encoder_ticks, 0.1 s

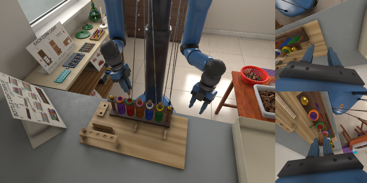R joints -16 -3 125 19 -111 -51, 394 -59 244, 8 33 -94, -97 25 0, 18. L joints 19 -7 123 9 -107 -44, 397 289 198, 18 -9 -98, 48 88 0, 46. Torso joints 774. Base. Camera 936 157 855, -65 -20 -74, -26 96 -3
1871,2015,3476,2259,783,1465,18,2263,1963,3446,2150,831,1545,46,774,0,0,2048

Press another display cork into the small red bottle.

1870,2012,3470,2258,791,1462,0,2263,1963,3446,2150,831,1545,46,774,0,0,2048
